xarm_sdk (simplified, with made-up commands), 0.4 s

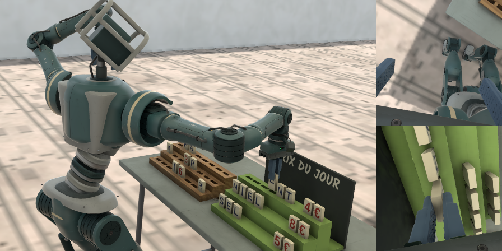R 341 -520 176, 0 0 -100, -95 30 0, 11. L 268 277 434, 1 0 -100, 0 -100 0, 110. Base. Camera -1053 -1325 846, 72 62 -31, 66 -75 4
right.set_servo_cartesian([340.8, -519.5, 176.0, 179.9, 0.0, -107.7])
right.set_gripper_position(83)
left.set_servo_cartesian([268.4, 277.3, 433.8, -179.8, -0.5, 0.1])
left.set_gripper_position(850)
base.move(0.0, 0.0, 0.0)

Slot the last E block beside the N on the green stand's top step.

right.set_servo_cartesian([341.3, -520.0, 172.3, 180.0, 0.0, -107.7])
right.set_gripper_position(0)
left.set_servo_cartesian([268.4, 277.4, 433.7, -179.8, -0.5, 0.1])
base.move(-0.1, 0.1, 0.0)
